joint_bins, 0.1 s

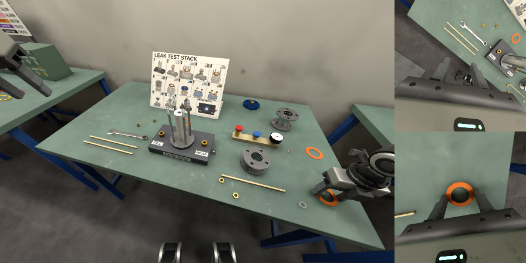R joints 98 99 -125 118 76 -67 -142, 275 -437 817, 0 0 -100, -27 -96 0, 63. L joints 139 77 -113 108 -82 98 41, 404 391 1121, 27 5 -96, 19 -98 0, 49. Torso joints 403. Base. Head 0 46. Camera 121 0 1277, 70 0 -72, 0 -100 0

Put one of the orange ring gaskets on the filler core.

130 126 135 135 131 119 135 141 128 128 128 128 128 128 128 113 128 128 128 128 128 128
